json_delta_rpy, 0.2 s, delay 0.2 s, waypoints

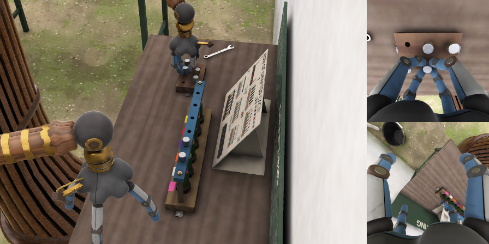R 558 -594 380, 0 0 -100, 0 100 0, 195, tips 0 -110 179, 109 0 179, 0 109 179, -109 0 179. L 575 373 68, 0 0 -100, 70 -71 0, 19, tips 0 19 179, 19 0 179, 0 -20 179, -19 0 180. Base. Camera 858 -1196 1328, -13 69 -71, 99 17 -2

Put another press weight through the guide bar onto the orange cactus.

{"right": {"position": {"x": -0.3, "y": 0.5, "z": 0.4}, "rotation": {"roll": 0.0, "pitch": -0.1, "yaw": 0.0}}, "left": {"position": {"x": 0.1, "y": 0.1, "z": 5.4}, "rotation": {"roll": -0.2, "pitch": 0.0, "yaw": 0.2}, "grip": 0.02, "thumb": {"thumb_x": 0.0, "thumb_y": -5.8, "thumb_z": -3.0}, "index": {"index_x": -9.5, "index_y": 0.1, "index_z": -4.9}, "middle": {"middle_x": -0.1, "middle_y": 7.3, "middle_z": -3.8}, "ring": {"ring_x": 10.9, "ring_y": 0.1, "ring_z": -5.6}}, "base": {"forward": -0.4, "left": 0.0, "turn_left": 0.0}}
